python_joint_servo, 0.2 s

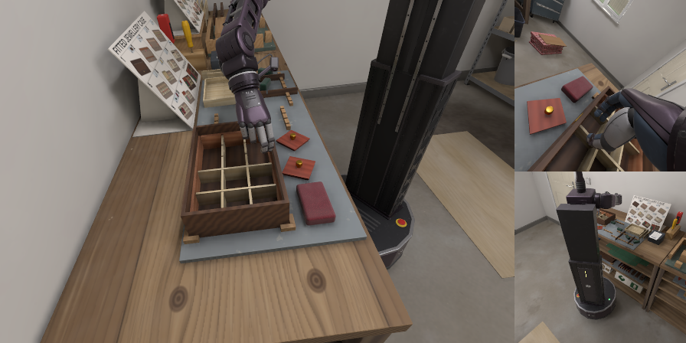R joints 70 15 -94 55 106 -39 -40, 580 32 971, -3 5 -100, 39 92 4, 29, tips 12 19 104, 19 60 105, 5 60 105, -8 34 56, -18 33 50. Torso joints 827. Base. Camera 858 411 1319, -41 -61 -68, -79 61 -7
arm.servo_j([1.220, 0.266, -1.634, 0.964, 1.855, -0.688, -0.698])
arm.gripper.move(0.029)
arm.move_thumb(0.012, 0.019, 0.104)
arm.move_index(0.019, 0.060, 0.105)
arm.move_middle(0.005, 0.060, 0.105)
arm.move_ring(-0.008, 0.034, 0.056)
arm.move_little(-0.018, 0.033, 0.050)
torso.move(0.827)
base.move(0.000, 0.000, 0.000)

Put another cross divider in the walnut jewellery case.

arm.servo_j([1.222, 0.398, -1.651, 1.133, 1.814, -0.656, -0.638])
arm.move_index(0.020, 0.060, 0.106)
